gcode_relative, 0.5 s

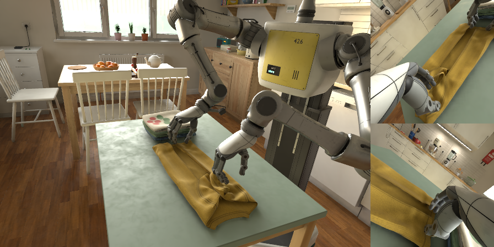R 556 -125 34, 23 -3 -97, 96 -17 24, 40, tips 14 23 134, 25 79 135, 7 79 135, -11 80 131. L 577 175 65, -20 11 -97, -87 44 23, 39, tips 14 -23 134, 25 -79 135, 7 -78 136, -11 -79 131. Camera 1066 560 489, -56 -72 -41, -80 59 5

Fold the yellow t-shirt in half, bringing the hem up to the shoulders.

T1 G91 G1 X0.0 Y0.0 Z0.0 A0.0 B0.0 C0.0 S39.7
T2 G91 G1 X-8.8 Y1.3 Z-16.1 A0.0 B0.0 C0.0 S39.6
